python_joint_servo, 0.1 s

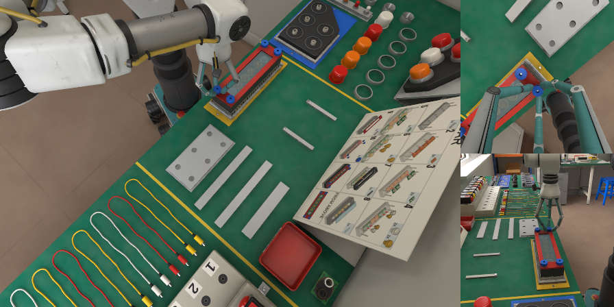R joints 115 18 -105 118 -80 74 59, 349 44 861, 0 1 -100, -79 -61 0, 19, tips 0 -15 199, 16 3 199, -11 11 198. Torso joints 255. Base. Camera 756 -139 1483, -31 17 -93, 50 87 -1
arm.servo_j([2.001, 0.319, -1.840, 2.066, -1.393, 1.285, 1.031])
arm.gripper.move(0.019)
arm.move_thumb(0.000, -0.015, 0.199)
arm.move_index(0.016, 0.003, 0.199)
arm.move_middle(-0.011, 0.011, 0.198)
torso.move(0.255)
base.move(0.000, 0.000, 0.000)

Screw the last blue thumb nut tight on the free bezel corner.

arm.servo_j([2.028, 0.312, -1.859, 2.067, -1.376, 1.269, 1.228])
arm.gripper.move(0.003)
arm.move_thumb(0.000, -0.002, 0.194)
arm.move_index(-0.007, 0.004, 0.192)
arm.move_middle(-0.001, -0.007, 0.192)
torso.move(0.254)
